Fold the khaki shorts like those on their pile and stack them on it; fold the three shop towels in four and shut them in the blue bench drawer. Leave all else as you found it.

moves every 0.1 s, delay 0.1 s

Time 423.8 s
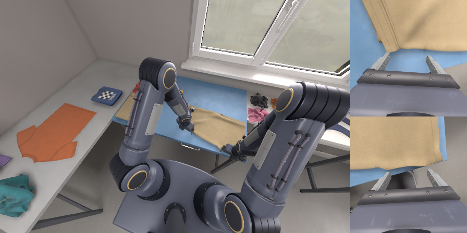C557 R587690299509599515587500450100e576554286 L520690345511598513576500434100e485560322

R498468498 L494468498
R499485498 L497485499
hold
hold
hold
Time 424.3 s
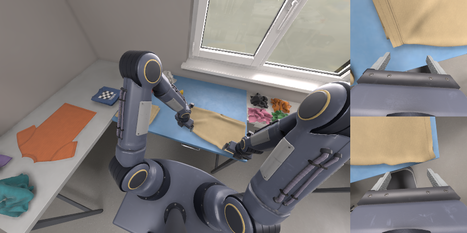C557 R587682299509599515587500450100e575547276 L518682345511599513575500434100e478555320

R498492502501495500491 L495509500499493501475
R497485505501489500483 L491518502497486503460
R497484506500488500500 L491521503496484503460
R497486505500490500475 L492519503496485502460e507515514
R497490503500492500500 L493517502497487501460
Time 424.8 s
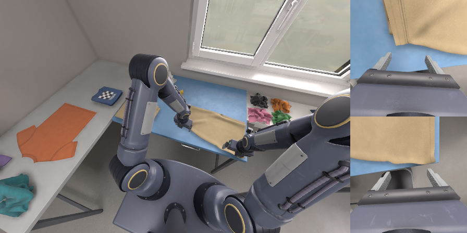C557 R586676302506598516593500464087e577543269 L515690347505599509588500452079e483561324

R498493502500495500500 L495515502498489501460
R499497500500498500500 L498513503499491501460
R500498500 L499512504500493500500
L500509506501494500500
L501506508500496500500
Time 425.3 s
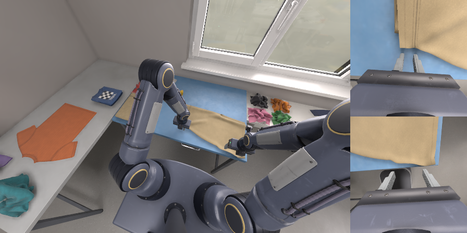C557 R586674302505598517595500469075e578543266 L514697349503600508594500467024e488566328

L503503509500498500500
L503501510
L503499512
L504499514
L504499513
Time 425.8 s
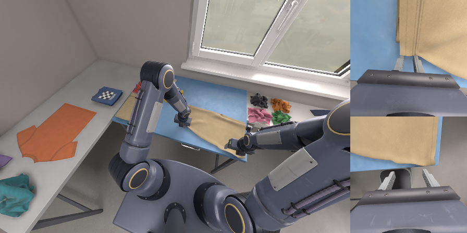C557 R586674302505598517595500469075e578543266 L515698355502600508595500469024e487568330

L504499511
L503500509
R498499500 L502499506
R494498503 L500493501
R489495507 L498487497
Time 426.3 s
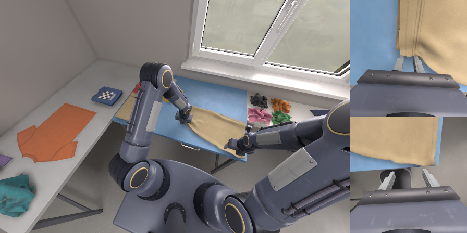C557 R585674303505598517595500469075e577543266 L517698359502600508595500469024e485571332

R485493509 L498482495
R484494510 L498480495500500499504
R487495509 L499482497
R490497507 L499485498500501500509
R492498505 L501486499500502500500
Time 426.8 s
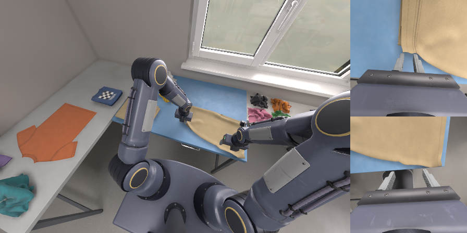C557 R579671308505598517595500469075e572542267 L517689358503600508595500469025e481564329

R492498505 L501487499500503500506
R492497505 L500487499500504500500
R493497504 L500487499500505500504
R494498504 L501487500500506500500
R494498504 L502488500500507500505
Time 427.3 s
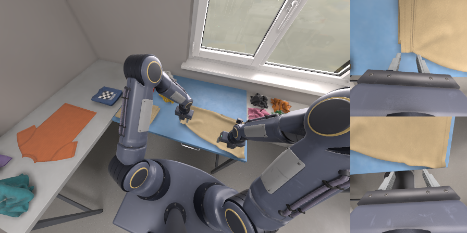C557 R575671311505598517595500469075e569542268 L517682358504600508592500462042e477561326

R494498504 L502488500500508500500
R494498504 L502489499500509500504
R494498504 L502489500500510500500
R495498503 L502490501500510500505
R495499502 L503490501500511500500
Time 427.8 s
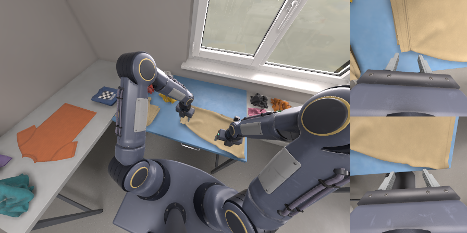C557 R572670313505598517595500469075e567542269 L519676358505600507584500446056e472558325

R496499502 L503491500500513500505
R496498503 L503491500500514500500
R496498502 L504492501500514500505
R497499502 L504492502501515500500
R498500501 L505493503501515500504
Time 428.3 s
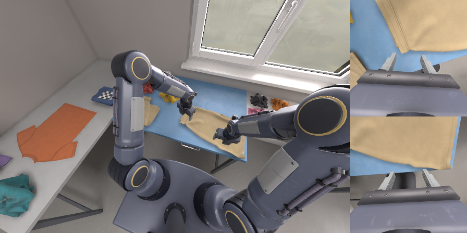C557 R570669315505598517595500469075e565542270 L520672359507600506569500428066e469558326

R498499501 L505494503500516500500
R498499500 L505496503500517500505
L505496504500518500500
R499500499 L505497504500517500500
L503498502500511500500
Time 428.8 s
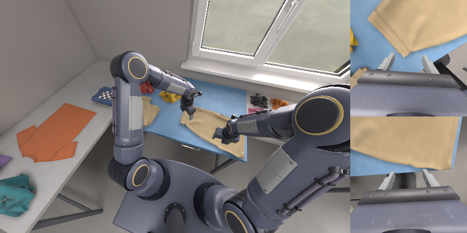C557 R569669316505598517595500469075e565542270 L524669362508600503540500409075e466561329

hold
R500499499 L500499499
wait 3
L500499499
hold
hold
B502503500
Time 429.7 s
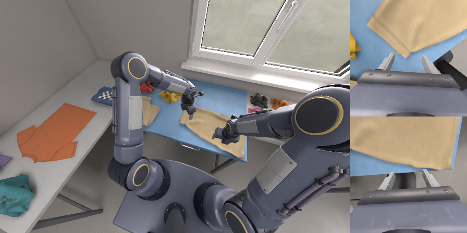C557 R569669316505598517595500469075e565542270 L524669362508600503537500407075e466561329

B508511500
B516523501
B523534501
B529542501
B533547501
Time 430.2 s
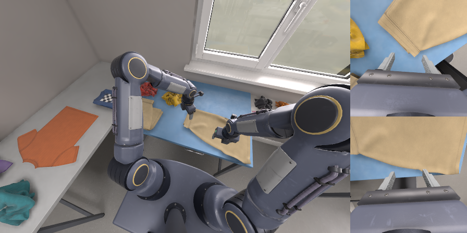C557 R569669316505598517595500469075e565542271 L524669362508600503537500407075e466562330

R500499499 B534550501
B533548501
B530544501
B526537501
B518526501
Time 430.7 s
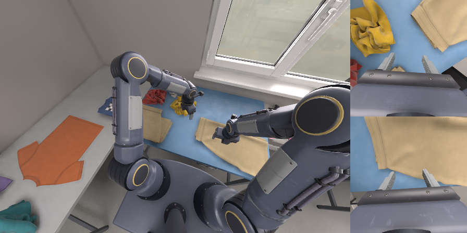C557 R569669315505598516595500469075e565542269 L524669361509600503537499407075e467561328

B510514501
hold
hold
hold
hold
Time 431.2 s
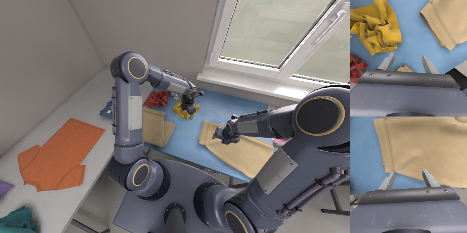C557 R569669316505598517595500469075e565542270 L524669362508600503537500407075e466561329

L499500500
hold
hold
R498500500 L507499500500508500500
R496500500501500499500 L514500501501515500500
R495500501 L517500501501518500500
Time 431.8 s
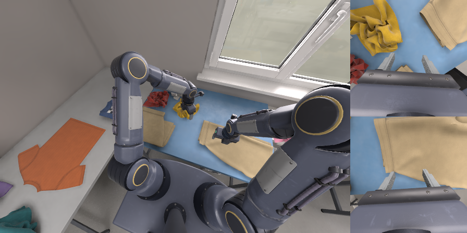C557 R569669316505598517595500469075e564542271 L526669362509600502530500405075e467563330

R495500501501500499497 L517500500501519499497
R495501501500500499497 L516500501501519499500
R495501501500500499500 L515500501501518499500
R495501501 L516500501500518499500
R495502501 L515501500500518499500
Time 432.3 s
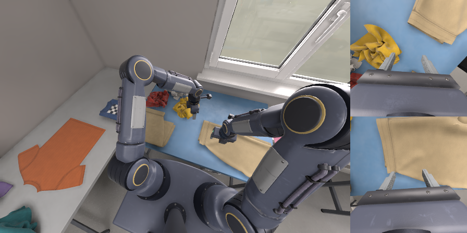C557 R566670317507598517595499469072e560542272 L535669363510599501496501400072e470568334

R495502501501500499500 L515500500501518499500
R495502501 L513500500501518499500
R495502501 L513501500501518499500
R495502502 L512501500500517499500
R495502502501500499500 L512501499500517499500
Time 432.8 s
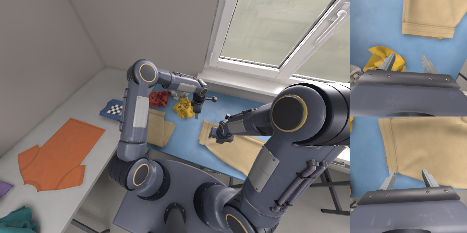C557 R564672318508598518595498468072e556543274 L542670363512599498463502407072e473574337

R494503502501500499497 L511501498500518499500
R494503501 L510501498501518499500
R494503502 L511501499501518499497
R494503502500500499500 L510501498500517499500
R494503502 L509501497499518499500
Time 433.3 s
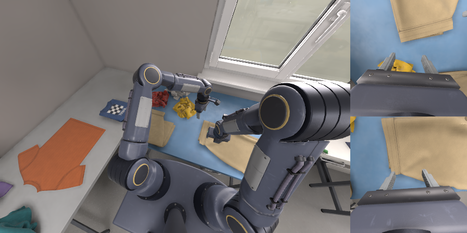C557 R561673319509598519595497468069e552545276 L548671363512599494434503425072e476579340

R494503502 L507502496500518499500
R494503502500501500500 L507503496500517499500
R495504502 L508503497500517498500
R494504502500500499500 L507504497499518499500
R494505503 L506505497499517499500
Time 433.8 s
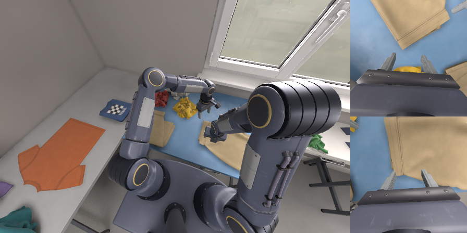C557 R558676321510598518594496467069e548547279 L553673362511599489413504450069e479585342

R494505503 L507506496500517499500
R495506502 L507507497500517499500
R494505503500500499500 L507507497499517499500
R494506503 L505508497499518499500
R493506503 L505508497499517499500e507516503
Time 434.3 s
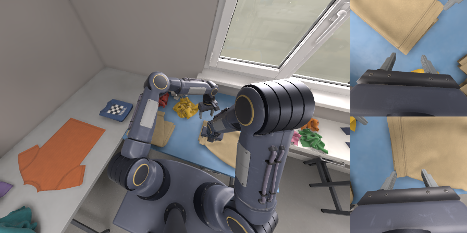C557 R554679323512598518594495468069e543550282 L556677360508598484402505480069e483592343

R493507503 L506508497499517499500e508518503
R494507504499500500500 L505509497499517500500
R494507504 L504510498499517499500
R494507504500500499500 L504510498499517499500
R493507504 L503510498499517500500
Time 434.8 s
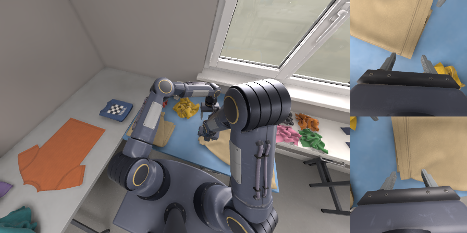C557 R551682325512598517594494468069e540552285 L559681360504598480401506510069e487598344

R494507504 L503509497499516500500
R496504502 L502506498499509500500
R498501500500501500500 L501502499500503500500
hold
hold
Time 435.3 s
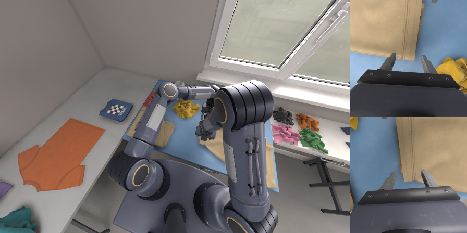C557 R549685327513598517594493467069e537555287 L560685359500598478405507531069e491603344

R501511500 L501510498
R501522501 L502521498
R501523502 L503524498
R500518501 L502519498
R500514500 L501514498
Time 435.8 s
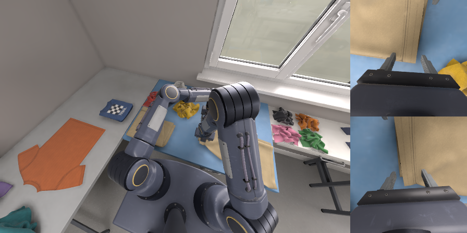C557 R549693328513598517594493467069e535562294 L561693358500598478405507530069e493609343

R500510499 L500510499
R500507499 L499507499
R500505499 L499504500
L500502499
L500501499
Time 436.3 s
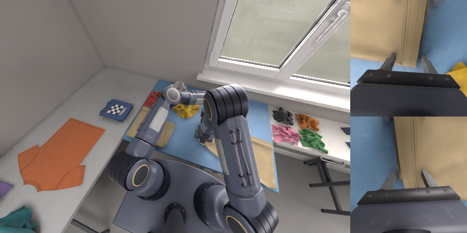C557 R549698328513598518594493467069e534565297 L561698359500598478405507530069e494611344

hold
hold
R500501499500500499495 L500500499500500499495
R501502499499500498489 L500501499500500499489
L500501499499500499500
R502502498499500498488 L500501499499499499483
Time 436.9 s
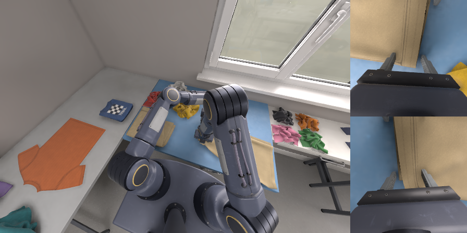C557 R549698328514598517594493467059e534566297 L561698359501598478405507530069e494611344

R503502498 L501501499499499498500
R503502498500501498494 L502501498500500498490
hold
R503502498499500498492 L501501498500500499494
R503502498499500498500 L501501498499500499500
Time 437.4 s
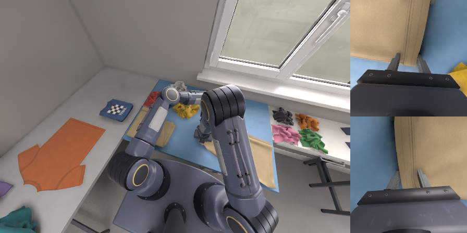C557 R550698328515597517594491467042e532566296 L562698359503597478405509529040e493611344

R503502498499501498493 L500501499499500499494
hold
R503502499500500498493 L500501499500500499493
hold
R502502499500501499493 L500501499500500500494
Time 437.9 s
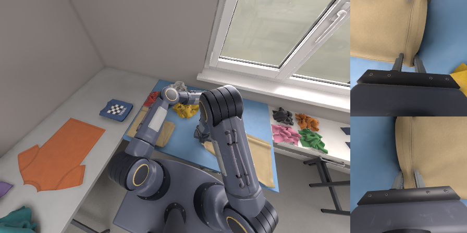C557 R550698328517597516594489467029e530566296 L562698359505597477405512529028e492611345

hold
hold
R500502499500500500494 L499501499500500500492
hold
R500502499
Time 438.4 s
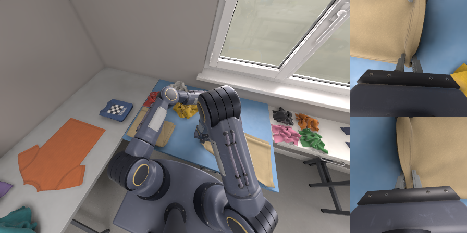C557 R551698328518597516593488466017e530566296 L562698358505597476405512529017e492611345

R500502499500500500491 L500501499500500501491
hold
hold
hold
R500502498500500500494
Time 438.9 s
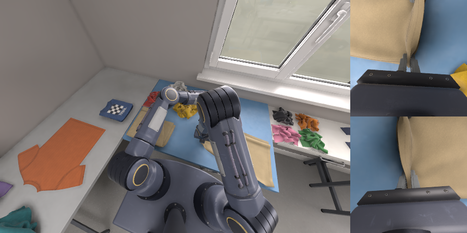C557 R551698328519597516593488466011e529566296 L562698358505597476405512529009e492611345

R500502498500500500494
hold
L500502499501499500495
hold
hold
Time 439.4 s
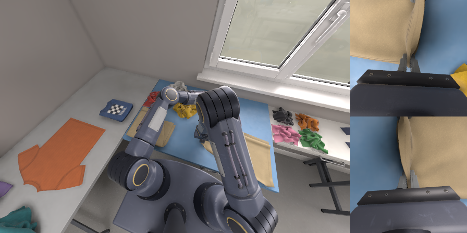C557 R551697328519597516593487466009e529566296 L562698358506597477405512529009e492611345

hold
hold
hold
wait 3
R500496498500499502500 L499495499500501501500
R500489498500499503500 L499488499501501503500
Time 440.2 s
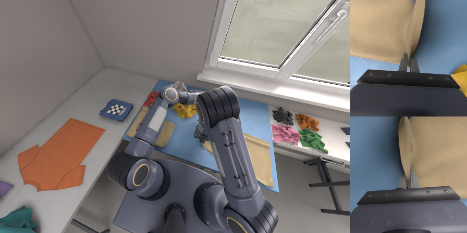C557 R551697328518597516593488467008e530566295 L562697358505597476405512529006e492610345

R500485498501500503500 L500484499
R500483498501500503500 L500483499501500503500
R500483499501499503500 L499483499501500503500
R500484499 L500483499501501503500
R499484499501499502500 L500484499501501502500
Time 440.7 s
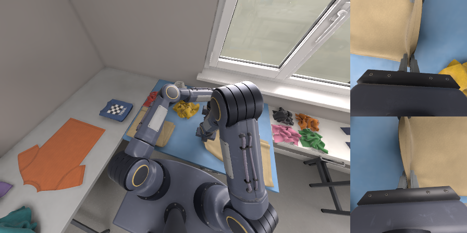C557 R551689327513598517594493467008e537558290 L562689358499598478405506530006e494605343

R499484499501499503500 L499483499501501502500
R500484499501500503500 L499483499501501503500
R500483499501500503500 L500484499
R499483499501499503500 L500484499501500502500
R499485499 L499484500501500503500
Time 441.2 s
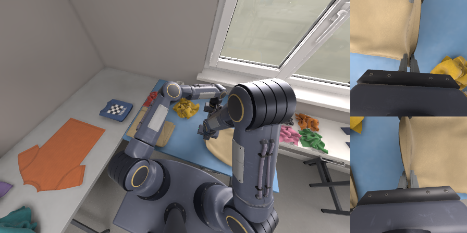C557 R551681327508598519595498468008e543552286 L562681358496598479405503531006e495601342

R500490499500500501500 L499490499
hold
hold
R499500500 L500499500
hold
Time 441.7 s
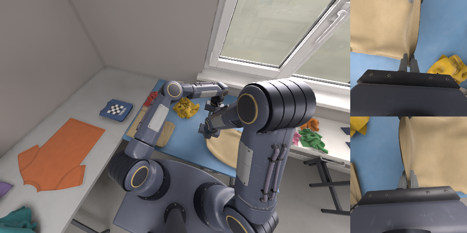C557 R551678327507598519595500468008e547549282 L562678358493598480405500531006e496599341

hold
R501486498 L501486498e499498500
R502472497 L502473497
R503466496 L502466497
R503468496 L502467496
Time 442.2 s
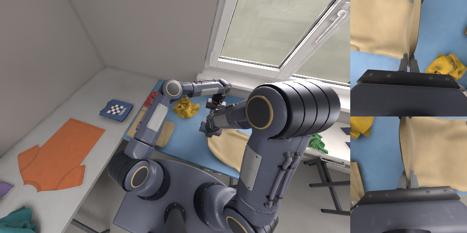C557 R552669327507598520595500468008e550544275 L563669357494598480405500531006e495595340

R502469497 L502468497
R502468497 L501468497
R501468496 L500468497
R501468496 L500468496
R501468497 L500468496
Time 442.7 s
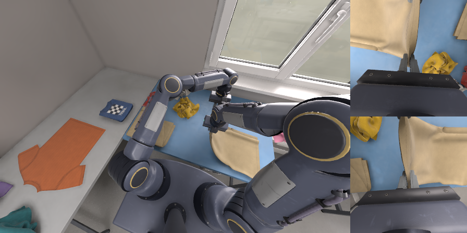C557 R553652325507598520595500468008e556538260 L564652356494598480405500531006e495587337

R501468496 L499469497
R500469496 L498469497
R499469496500499499500 L497468497500499499500
R499470495500498498500 L496469497500497498500
R498468495500497498500 L495469497499496498500
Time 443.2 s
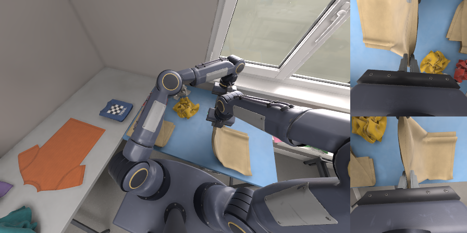C557 R553636324508598520595499470008e562535248 L563635355495598480404502529006e494580334

R498468494499497498500 L494469496499496498500
R498468495499496497500 L494468496499495497500
R498469494499495496500 L493469497499494496500
R498471494499495496500 L492470497499494496500e487490499
R499471495499495496500 L492471497499493497500e486491498
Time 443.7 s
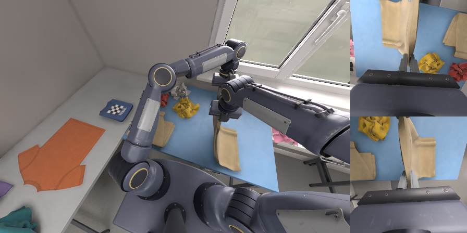C557 R553621321511597519597494477008e567534241 L560621354502598478403507521006e489574332

R499471496499495496500 L492472497499493496500
R499473497499495496500 L492473496500493496500
R498474497499494496500 L491474497500492496500
R498475498499494496500 L491475497499492497500
R499475499500494496500 L490475497499492497500
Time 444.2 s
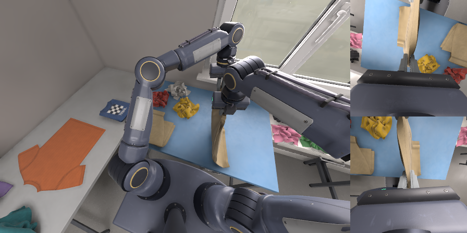C557 R552606320516597519598487486008e570535237 L556606352512597478401514508006e481567331

R499475500500492496500 L489474497500492497500
R497476500500492496500 L487475497500491496500
R497475500500491496500 L486475498500490496500
R496476500500491496500 L486476498500489497500
R496476500500490497500 L485476498500489497500
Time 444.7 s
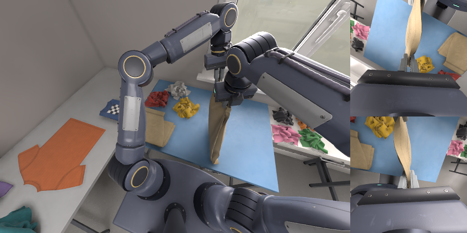C557 R552593320520596522598480501008e571535236 L550593352521596481402520491006e472561327

R496477500500490497500 L484477498500489496500
R496478500501490496500 L483478499500488496500
R495480500501489496500 L483480499501488497500
R496483500501489496500 L483483499501488497500
R496485501501490497500 L484485499501488497500
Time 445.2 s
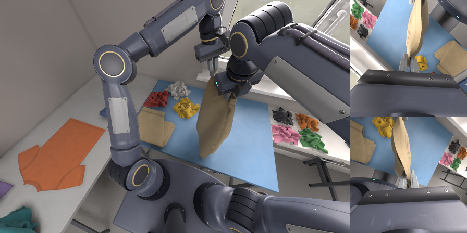C557 R550582321521594526595474519008e571535235 L541582351531594487408526471006e461554322

R495487501501490497500 L484488499501489497500
R495490501501490497500 L484490499501489497500
R495493501501490498500 L484492499501489498500
R495494501501490498500 L484493499501489498500
R495494502501490498500 L485495500501489498500
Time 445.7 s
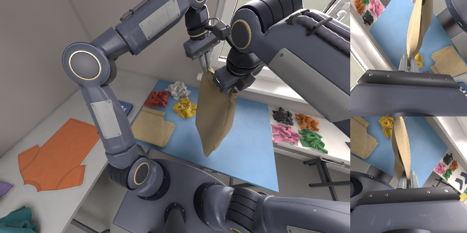C557 R547577322520593532587469537008e571535235 L532577352538593497419532451006e448548312

R494494504502490498500 L484495500501489498500e483495487
R493495505502490498500 L484495500501489498500
R493496506501490498500 L484495500501489498500
R493496507501490498500 L483496500501489498500
R493496508502490498500 L483496501502489498500
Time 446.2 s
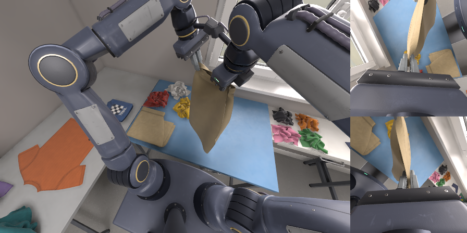C557 R544575326517591537578465552008e570535236 L524575352541591507432535436006e440545303

R492496509502490498500 L483496501502489499500
R492496509502490498500 L484496500501490499500
R492496510502489499500 L484497501501489498500
R492497510501490499500 L484497500502489499500
R491497511501490499500 L483497500502489499500
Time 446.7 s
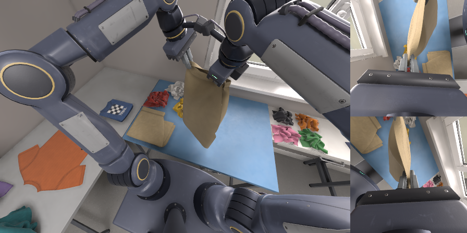C557 R539573332511590543566461564008e568534239 L515573353540590518447539425006e435541292

R491498511502489499500 L483498501501489499500
R491498512502489499500 L483498501501489499500
R491498511502490499500 L484498501501489499500
R494499506501494499500 L490499500501494500500
L496499499
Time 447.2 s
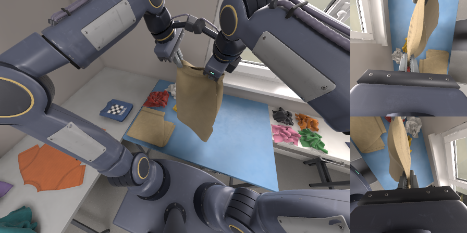C557 R535573338506589546553458574008e566534242 L507573355538589527462541417006e434540283

hold
hold
hold
hold
R500498498
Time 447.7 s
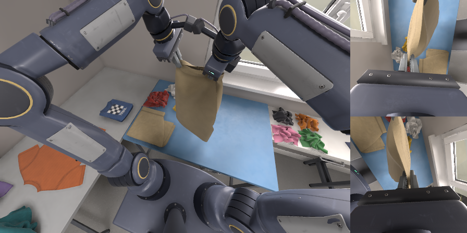C557 R535573338506589546553458574008e566534242 L507573355537589527461541417006e434540283

R501498498 L501499498
hold
hold
R500499498
hold
